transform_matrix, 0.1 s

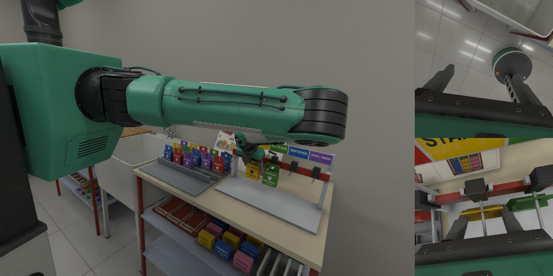R 545 -503 132, 55 -14 -82, -26 -97 -1, 61. L 401 501 376, 0 0 -100, 0 -100 0, 110. Base. Camera -276 -592 481, 89 35 -28, 38 -92 6
right matrix: 0.793 -0.256 0.553 0.545 -0.213 -0.967 -0.141 -0.503 0.571 -0.006 -0.821 0.132; gripper: 0.061
left matrix: 1.000 0.000 -0.002 0.401 0.000 -1.000 -0.003 0.501 -0.002 0.003 -1.000 0.376; gripper: 0.110
base: 0.000 0.000 0.000

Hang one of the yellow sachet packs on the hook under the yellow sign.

right matrix: 0.792 -0.256 0.554 0.553 -0.213 -0.967 -0.143 -0.505 0.572 -0.005 -0.820 0.127; gripper: 0.059
left matrix: 1.000 0.000 -0.002 0.401 0.000 -1.000 -0.004 0.501 -0.002 0.004 -1.000 0.376
